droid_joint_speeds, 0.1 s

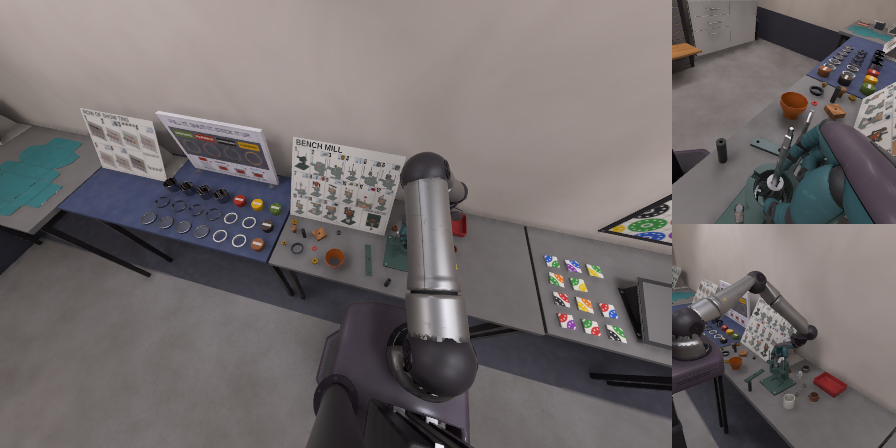R joints -13 75 -38 75 -122 -95 42, 459 3 945, -44 -5 -90, -24 97 6, 21, tips 15 21 124, 15 70 125, 6 44 72, -9 40 65, -21 39 58. Torso joints 845. Base. Camera 9 172 1715, 50 14 -85, 26 -97 0

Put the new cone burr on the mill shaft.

[0.01, -0.09, -0.03, -0.10, -0.04, -0.13, 0.11, 0.79, 0.006, 0.024, -0.003, 0.000, 0.000, 0.000, 0.000, 0.000, 0.000, 0.000, 0.000, 0.000, 0.000, 0.000, 0.000, 0.000, 0.000, 0.000, 0.00]
